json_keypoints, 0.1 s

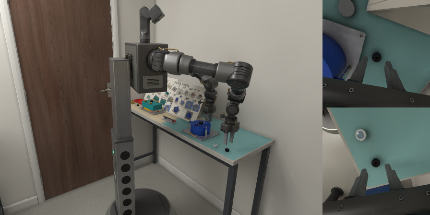R 458 -358 66, -1 0 -100, 98 21 -1, 39. L 552 11 51, 0 0 -100, 93 38 0, 39. Base. Camera -313 -1297 639, 33 89 -30, 94 -34 1
{"right": {"points": [458.2, -358.6, 186.3, 428.5, -364.6, 66.5, 486.6, -352.3, 66.2]}, "left": {"points": [552.5, 11.3, 171.0, 579.2, 22.0, 50.9, 524.9, -0.1, 51.1]}, "base": [0.0, 0.0, 0.000]}

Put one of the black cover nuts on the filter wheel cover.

{"right": {"points": [458.4, -358.7, 186.2, 428.6, -364.8, 66.3, 486.7, -352.4, 66.0]}, "left": {"points": [552.9, 12.0, 147.6, 579.7, 22.7, 27.5, 525.4, 0.7, 27.7]}}
